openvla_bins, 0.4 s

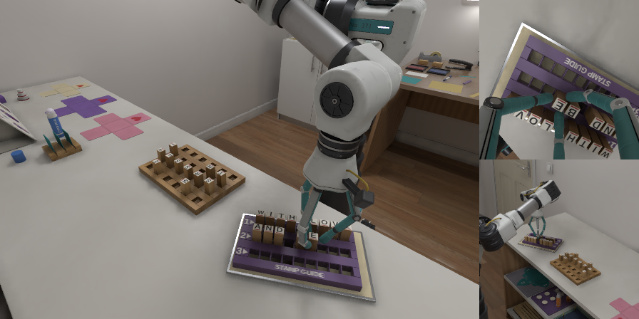R 145 151 534, -2 82 57, -97 -15 18, 24, tips 0 -17 199, 16 9 200, -16 9 200. Base. Camera 477, 0 -83 -56

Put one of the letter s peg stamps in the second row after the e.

128 120 123 128 126 128 40 128 127 128 127 128 127 128 128 127 128 128 128
